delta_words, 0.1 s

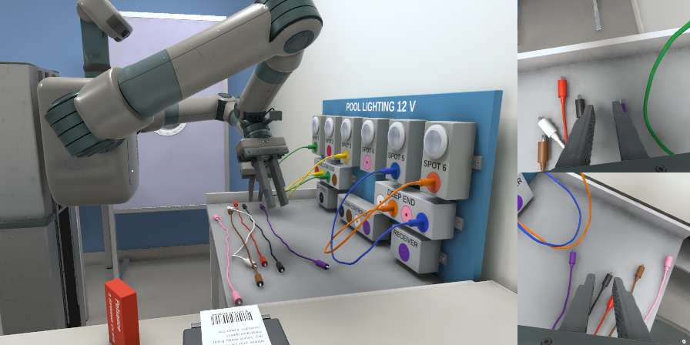R 45 226 840, 26 87 -43, -85 0 -52, 26. L -14 341 1326, -10 87 49, 98 0 20, 26. Base. Camera 388, 0 18 98, 100 0 0

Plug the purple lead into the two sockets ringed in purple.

R right 0 tipaway 0 L right 25 down 5 away 5 tipaway 0 B500500500
